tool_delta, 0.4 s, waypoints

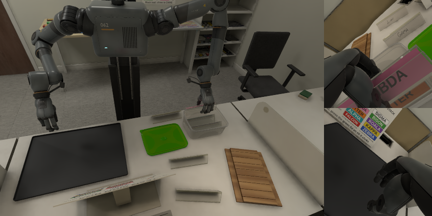R -479 672 573, 1 100 -1, 32 -1 -95, 40, tips 16 19 124, 26 75 124, 6 75 125, -13 40 66. L 284 685 738, 1 100 1, -27 -1 96, 46, tips 17 8 123, 24 -55 122, 6 -54 121, -13 -52 118. Base. Camera 814, 5 68 73, 100 -7 0

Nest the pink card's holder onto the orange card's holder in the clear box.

R499500501500500500499t500500500i499499500m500500500r500500500 L472502499500499499485t500488502i500504498m500503498r500503499 B500500500
